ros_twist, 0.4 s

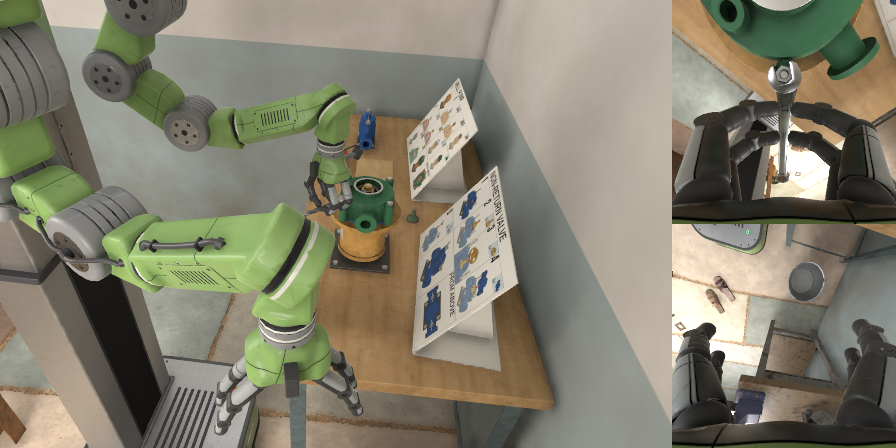R 446 -360 307, 0 -1 -100, 96 28 0, 126, tips 18 -82 142, 18 82 142, -18 82 142, -18 -82 142. L 428 195 208, 0 0 -100, 68 -74 0, 9, tips 18 14 129, 18 -12 130, -18 -12 130, -18 12 130. Base. Camera 511 -654 836, -6 78 -62, 99 11 5

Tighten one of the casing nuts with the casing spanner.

right_twist: {linear: {x: 0.000, y: 0.000, z: 0.000}, angular: {x: 0.00, y: 0.00, z: 0.00}}
right_gripper: {position: 0.126}
right_thumb: {thumb_x: 0.000, thumb_y: 0.000, thumb_z: 0.000}
right_index: {index_x: 0.000, index_y: 0.000, index_z: 0.000}
right_middle: {middle_x: 0.000, middle_y: 0.000, middle_z: 0.000}
right_ring: {ring_x: 0.000, ring_y: 0.000, ring_z: 0.000}
left_twist: {linear: {x: 0.005, y: -0.005, z: 0.000}, angular: {x: -0.01, y: -0.01, z: 0.11}}
left_gripper: {position: 0.000}
left_thumb: {thumb_x: 0.000, thumb_y: 0.000, thumb_z: 0.000}
left_index: {index_x: 0.000, index_y: 0.000, index_z: 0.000}
left_middle: {middle_x: 0.000, middle_y: 0.000, middle_z: 0.000}
left_ring: {ring_x: 0.000, ring_y: 0.000, ring_z: 0.000}
cmd_vel: {linear: {x: 0.000, y: 0.000}, angular: {z: 0.000}}
